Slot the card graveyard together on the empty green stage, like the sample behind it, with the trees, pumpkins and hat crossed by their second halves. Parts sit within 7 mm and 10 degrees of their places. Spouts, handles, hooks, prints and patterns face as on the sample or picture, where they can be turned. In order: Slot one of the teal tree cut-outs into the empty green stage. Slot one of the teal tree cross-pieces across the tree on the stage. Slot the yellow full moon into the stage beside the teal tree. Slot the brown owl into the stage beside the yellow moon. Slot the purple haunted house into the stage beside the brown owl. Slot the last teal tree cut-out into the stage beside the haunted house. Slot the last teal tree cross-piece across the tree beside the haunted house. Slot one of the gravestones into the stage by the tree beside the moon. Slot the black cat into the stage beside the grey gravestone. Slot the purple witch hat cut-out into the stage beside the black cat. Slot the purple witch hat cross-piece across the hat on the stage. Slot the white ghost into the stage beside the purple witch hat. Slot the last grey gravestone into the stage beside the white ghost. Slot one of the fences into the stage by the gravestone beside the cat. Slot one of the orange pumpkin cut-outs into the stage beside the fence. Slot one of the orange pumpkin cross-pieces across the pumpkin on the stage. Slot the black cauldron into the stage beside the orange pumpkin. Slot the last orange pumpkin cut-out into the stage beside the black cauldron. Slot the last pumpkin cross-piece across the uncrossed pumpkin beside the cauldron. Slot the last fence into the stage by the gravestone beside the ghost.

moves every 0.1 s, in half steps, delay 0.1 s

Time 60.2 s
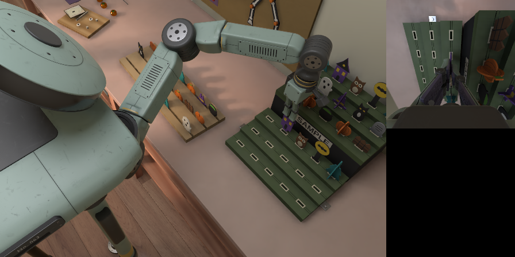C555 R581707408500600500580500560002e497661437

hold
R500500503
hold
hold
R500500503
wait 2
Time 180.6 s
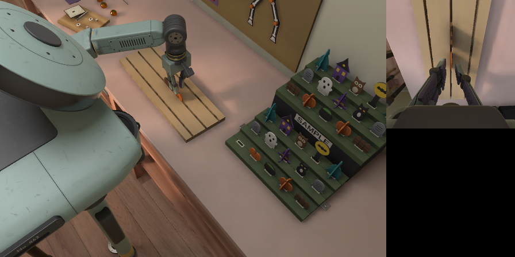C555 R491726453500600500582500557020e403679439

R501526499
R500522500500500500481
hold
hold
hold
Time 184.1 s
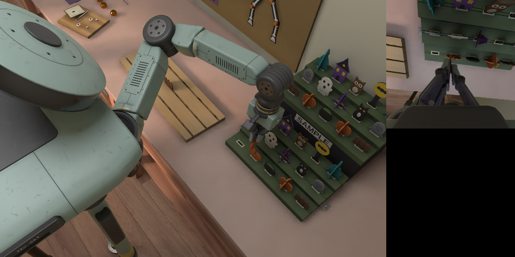C555 R554715389500600500565500424002e485666445

R501508499500508500500
hold
hold
R500512500
R500524500
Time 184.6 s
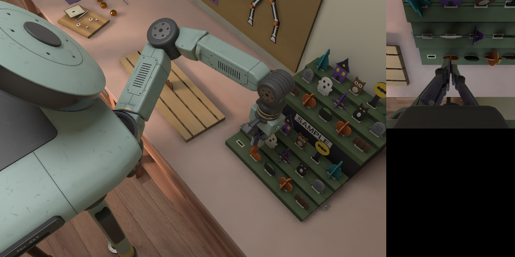C555 R555717389500600500560500420002e486667445

R500530500
R500532500
R500530500
R500530500
R500528500
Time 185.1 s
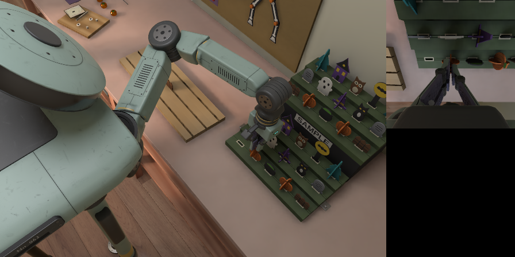C555 R555724388500600500560500420002e486671446

R500524500
R500510500
R500500500
hold
hold
R500500500500500500510
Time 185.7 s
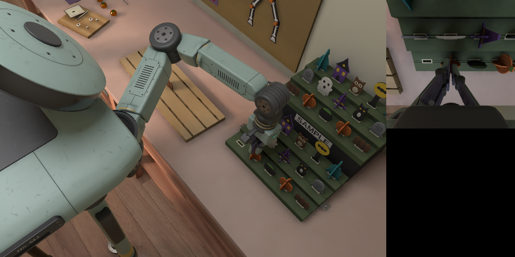C555 R555728388500600500560500420002e486672447

R500498500500500500508
hold
hold
R500500500500500500506
hold
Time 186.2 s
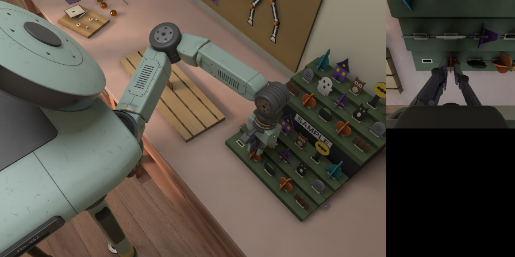C555 R555728388500600500560500420014e486672447

hold
hold
R497488503500498500500
R494466505500494500500
R482454522500484500500
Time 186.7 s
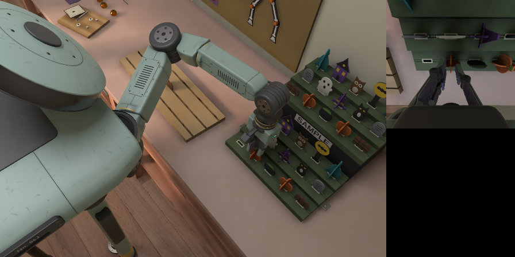C555 R555727389500600500561500420020e486672447

R459462544500474500500
R443476562499468501500
R435488568499464501500
R435494571500464500500e400496514
R434498570500464500500e402498507
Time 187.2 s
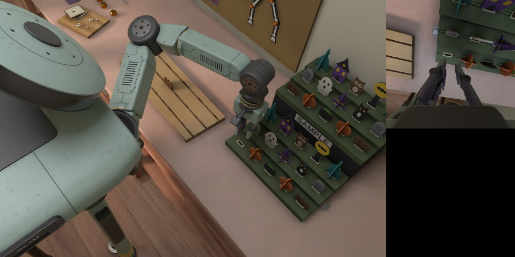C555 R541718403500600500580500440020e463668451

R434500570501464501500e404500503
R435502571501464501500e402504498
R436502570501464501500
R435502571499464501500
R435500568499464501500
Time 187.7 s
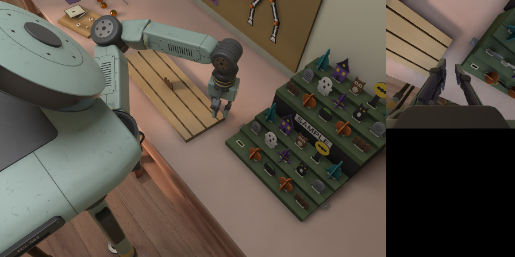C555 R525718420500600500595500467020e441669451

R435502568501464501500
R436502570501466501500
R435502571501464501500
R435502571501464501500
R435502568501466501500
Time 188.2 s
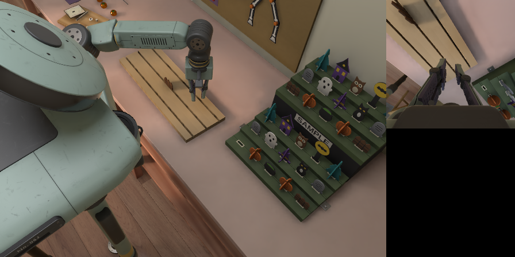C555 R506719441500600500600500504020e415673444

R434502570500464500500
R438504569500464500500
R438510569501464501500
R437518567501464501500e459504472
R450526552501466501500
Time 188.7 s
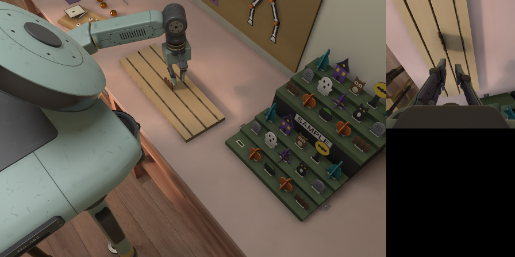C555 R490720459500600500594500534020e403675438

R470532532501466501500
R489528515500472500500
R497514505
hold
hold
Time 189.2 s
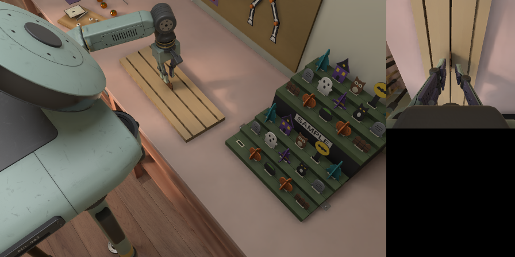C555 R482727467500600499582500557020e399677435

hold
hold
R500520500
R499540499500500500493
R499544499
R500536500501500501480
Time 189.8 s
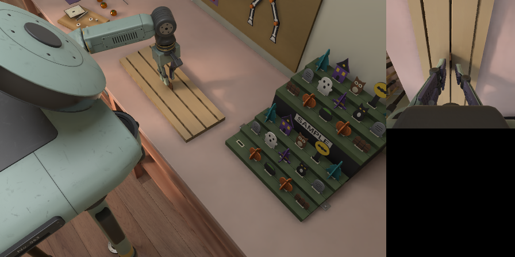C555 R482731467500600499582500557020e398679435

hold
hold
hold
hold
hold
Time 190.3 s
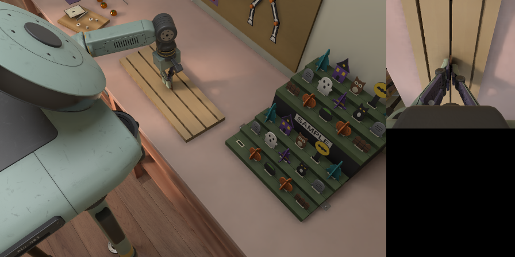C555 R482735467499600500582501557002e398681435

R500498500
R500490500
R500476500
R500456500
R504444496
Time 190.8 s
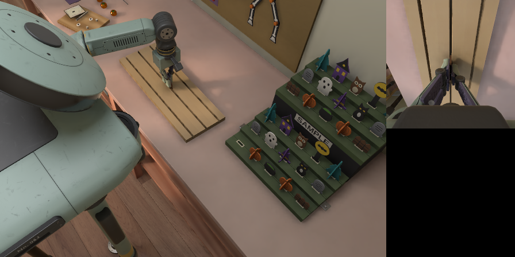C555 R482733466499600500582501557002e398680435

R524446473
R547456450500498500500
R563472436
R571488429
R574498424499500499500
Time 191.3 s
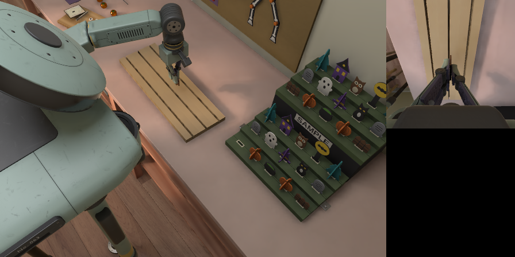C555 R491720457499600501582500558002e404672437

R572502425
R572502425499498499500
R571502426
R574502424
R574504426
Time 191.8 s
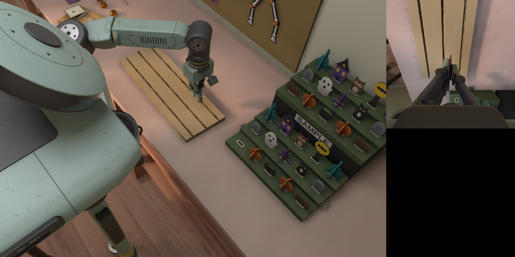C555 R511720437499600500581500559002e421666444

R572504425499498499500e592506528
R572504425e596510524
R572506425e597496513
R571508426e603508510
R569514428e607524509
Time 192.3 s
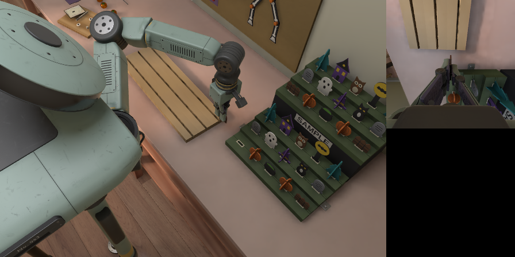C555 R532722414500600500581500559002e453664450

R563524436500498500500e598520502
R544530456
R524532476
R507520493
hold
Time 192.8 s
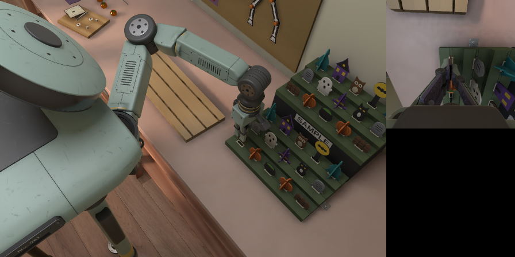C555 R544728402499600500580501560002e469668450

R500500500
hold
R500502500
R500510500
R500518500
R500524500
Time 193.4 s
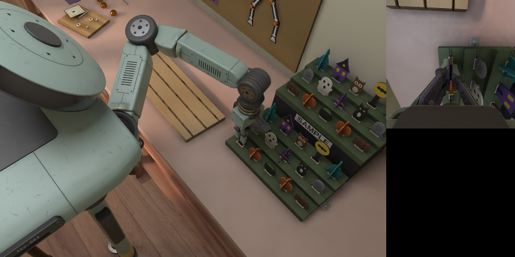C555 R545730402500600500580500560002e469669451

R500528500
R500526500
R500522500
R500512500
R500506500
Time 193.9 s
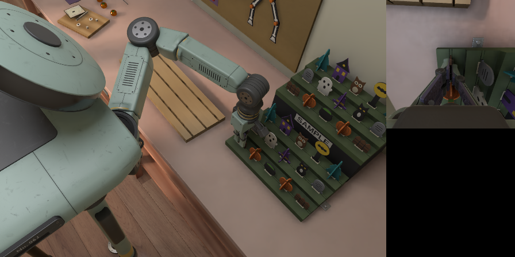C555 R545735402500600500580500560002e469671451

R500504500
hold
hold
R500502500500500500510
R500500500500500500514
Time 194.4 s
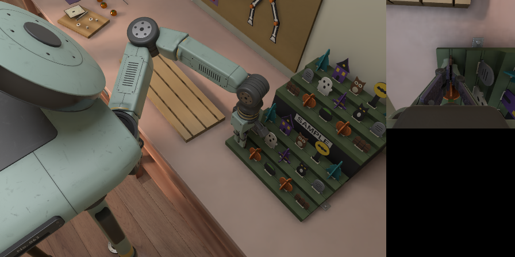C555 R545735402500600500580500560002e469671451

hold
hold
hold
R500496500
R500476500
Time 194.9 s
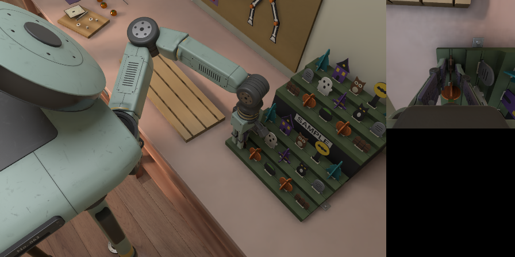C555 R545735402500600500580500560020e469671451

R499450501
R492424499
R480410499500500500530
R456412496
R432426493
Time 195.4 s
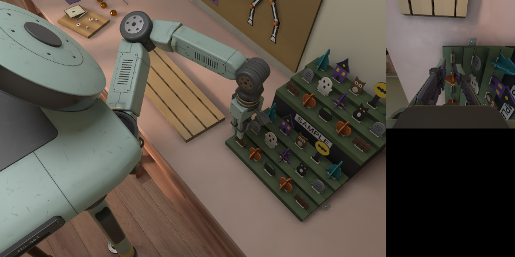C555 R542717402500600500580500560022e466664449

R410444489
R399460488
R402476489
R418488492
R449496494
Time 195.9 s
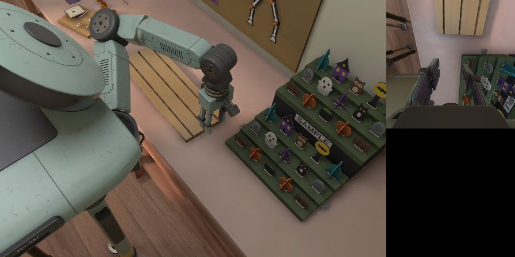C555 R518705399501600501580499560050e446660449

R482500498
hold
hold
hold
hold
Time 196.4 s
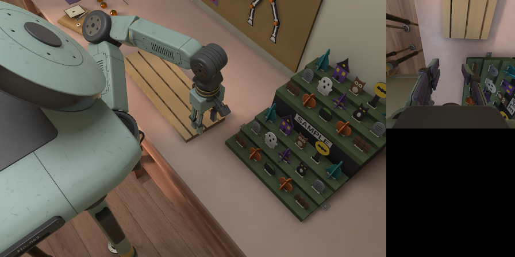C555 R514705398500600500580500560050e440662448

hold
hold
hold
hold
hold
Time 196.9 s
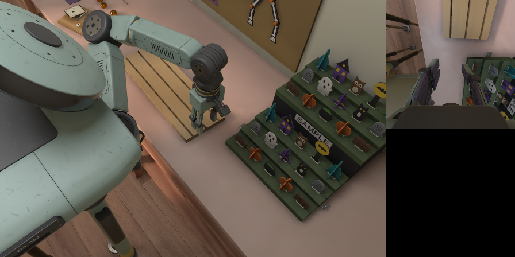C555 R514705398500600500580500560050e440662448

hold
hold
hold
hold
hold
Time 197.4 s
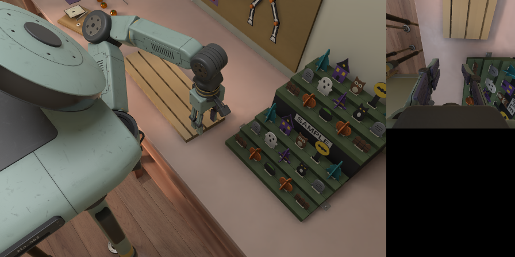C555 R514705398500600500580500560050e440662448

done
